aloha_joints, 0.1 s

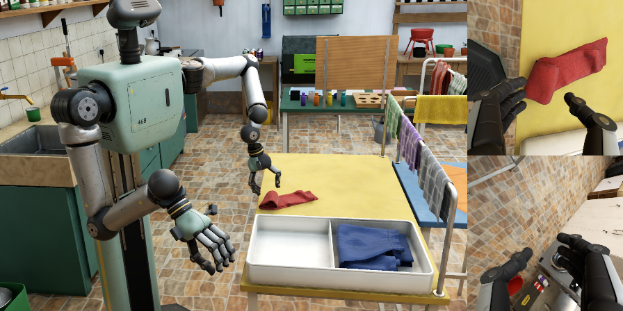R joints 7 4 -6 125 41 -90 -33, 579 -263 223, 66 0 -75, 75 0 66, 40, tips 0 -30 145, 23 28 147, 0 28 147, -23 28 147. L joints 80 91 -120 136 -53 -42 -24, 301 406 80, 23 14 -96, 81 52 27, 62, tips 0 41 145, 23 -39 147, 0 -39 147, -23 -39 146. Torso joints 818. Base. Camera 1162 -954 869, -56 74 -37, 81 59 -4
[1.402, 1.582, -2.094, 2.373, -0.921, -0.732, -0.416, 0.49, 0.000, 0.041, 0.145, 0.023, -0.039, 0.147, 0.000, -0.039, 0.147, -0.023, -0.039, 0.146, 0.124, 0.076, -0.113, 2.175, 0.716, -1.565, -0.580, 0.32, 0.000, -0.030, 0.145, 0.023, 0.028, 0.147, 0.000, 0.028, 0.147, -0.023, 0.028, 0.147, 0.818, 0.000, 0.000, 0.000]

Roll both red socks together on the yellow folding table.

[1.392, 1.587, -2.103, 2.376, -0.891, -0.748, -0.445, 0.49, 0.000, 0.040, 0.145, 0.023, -0.039, 0.147, 0.000, -0.039, 0.147, -0.023, -0.039, 0.146, 0.124, 0.077, -0.113, 2.176, 0.716, -1.566, -0.579, 0.32, 0.000, -0.030, 0.145, 0.023, 0.028, 0.147, 0.000, 0.028, 0.147, -0.023, 0.027, 0.146, 0.818, 0.000, 0.000, 0.000]
